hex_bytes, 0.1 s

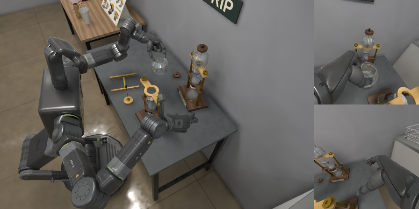R 108 770 528, 8 71 70, 99 0 -11, 94, tips 15 -8 124, 24 101 126, 7 101 126, -10 40 66, -22 39 60. L 12 750 898, 31 75 -59, -89 1 -46, 32, tips 13 -15 124, 16 -78 125, 6 -45 62, -10 -42 56, -22 -42 51. Base. Camera 1138, 0 79 61, 100 0 0

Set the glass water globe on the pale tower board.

80080080080080080005F80080080080080080080080080080080080080080080090987A7E97CA82284CD2E800800800800800800800800800800800800800800800800800800
